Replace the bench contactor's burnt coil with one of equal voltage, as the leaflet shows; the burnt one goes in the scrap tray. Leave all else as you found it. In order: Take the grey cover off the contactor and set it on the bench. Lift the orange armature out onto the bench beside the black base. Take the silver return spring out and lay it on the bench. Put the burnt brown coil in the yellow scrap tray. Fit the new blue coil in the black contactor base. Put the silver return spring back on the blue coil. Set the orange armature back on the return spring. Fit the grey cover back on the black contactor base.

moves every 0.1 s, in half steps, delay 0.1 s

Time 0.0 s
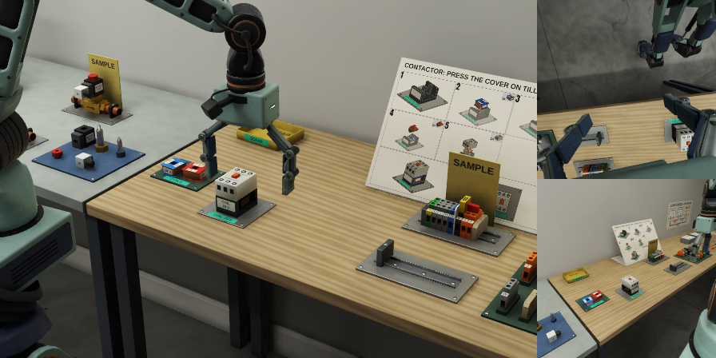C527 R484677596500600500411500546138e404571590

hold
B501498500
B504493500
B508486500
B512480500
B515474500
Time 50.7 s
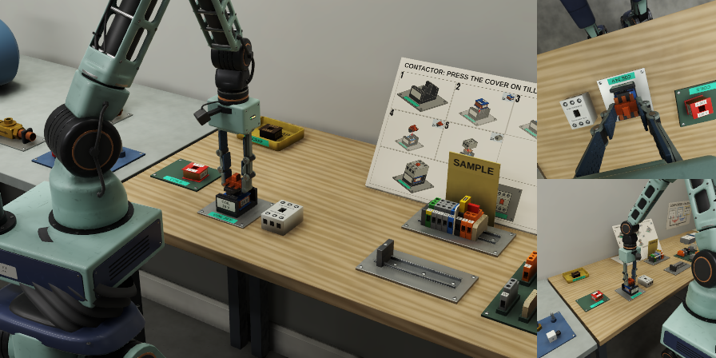C527 R475715676500600500418500558041e453578623

hold
hold
R500498500
R500484500
R500468500
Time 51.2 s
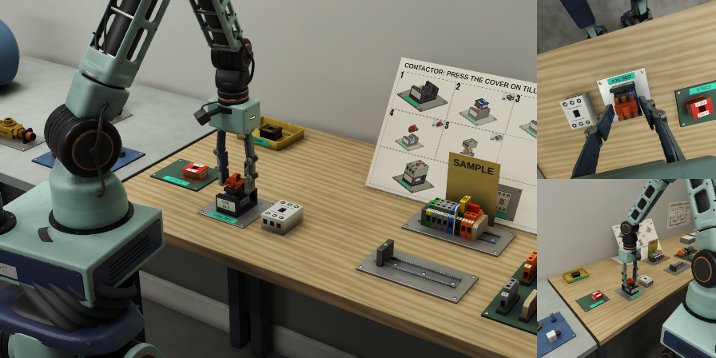C527 R475715676500600500418500558056e453578623

R500454500
R504450495500500500518
R528460478
R555478460
R570500452
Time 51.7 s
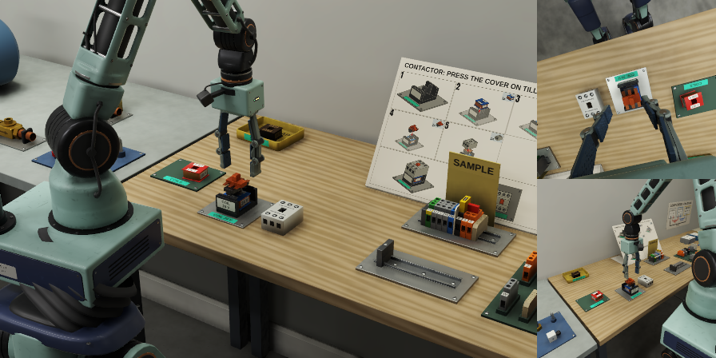C527 R479704673500600500418500558072e447574617

R572520448
R566536450
R562548454
R544554468e550528498
R526554479
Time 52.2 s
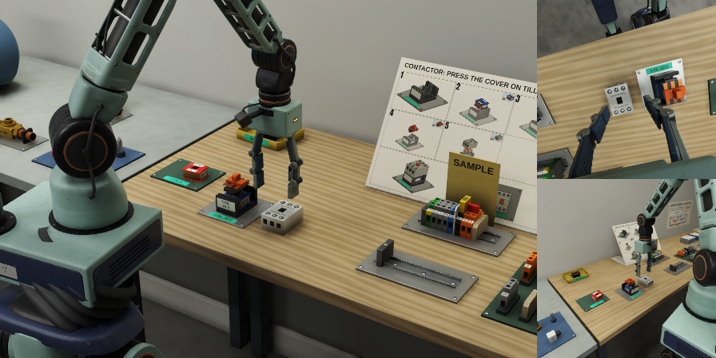C527 R497712660499600500418499558074e457578613

R511532492
hold
hold
hold
R500500500
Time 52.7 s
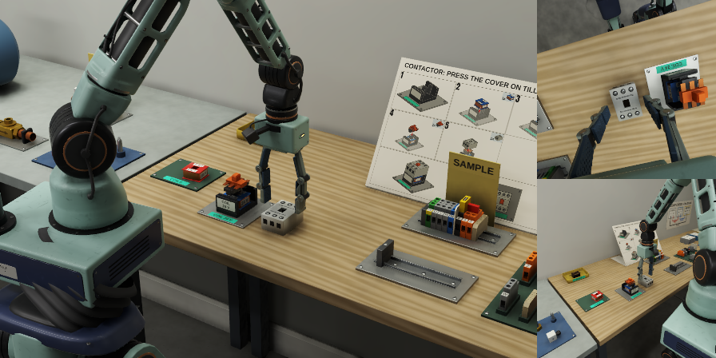C527 R499718658500600500418500558074e462581614

R500510500
R500526500
R499536502
R499534502
R498526499
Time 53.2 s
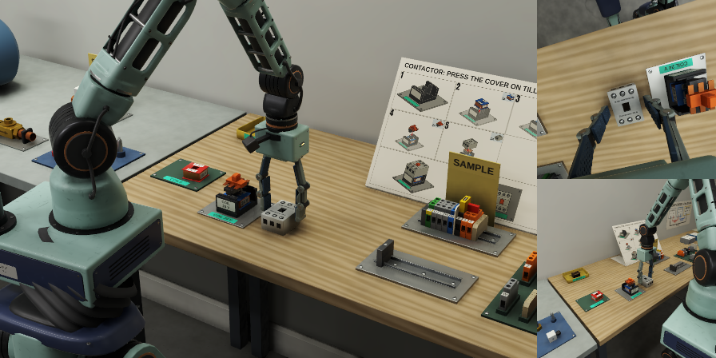C527 R499724658500600500418500558074e465584616

R500518500
R500512500
hold
hold
R500500500500500500473
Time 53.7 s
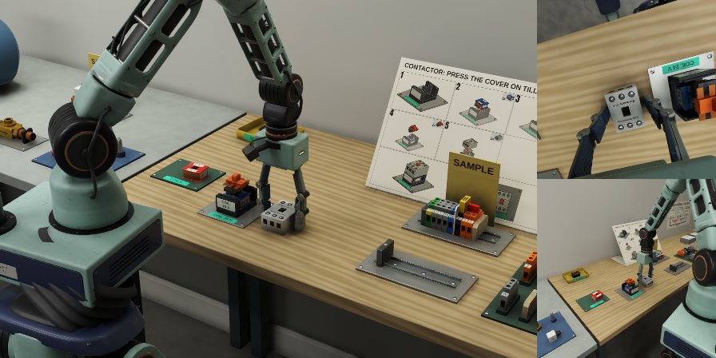C527 R499727658500600500418500558074e467586618

R500500500
hold
hold
hold
hold
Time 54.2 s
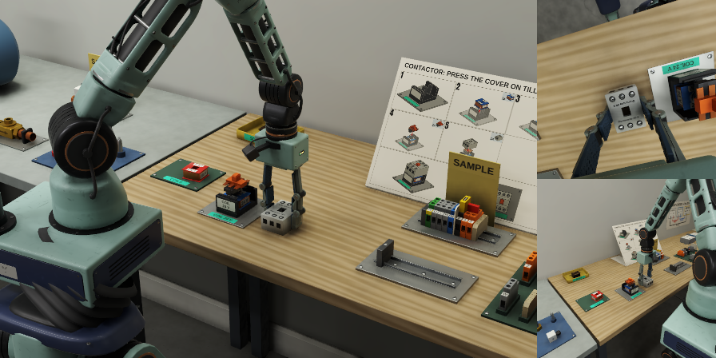C527 R499727658500600500418500558055e467586618

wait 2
R500482500
R497462501
R490436506
R479420516
R460420527
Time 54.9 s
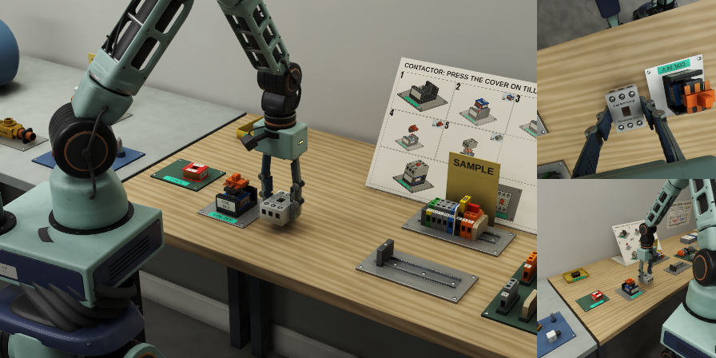C527 R498719659500600500418500558055e462582615

R445432540
R436450549
R430464553
R431488551
R438512546
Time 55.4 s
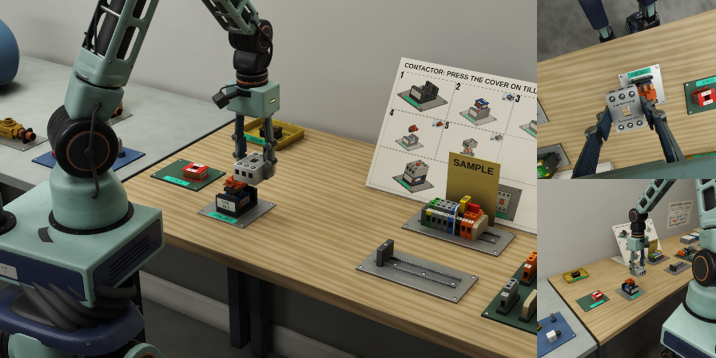C527 R485703668500600500418501558055e447574615

R465532527
R489540508e526514515
R501540498
R503532499
R500518500
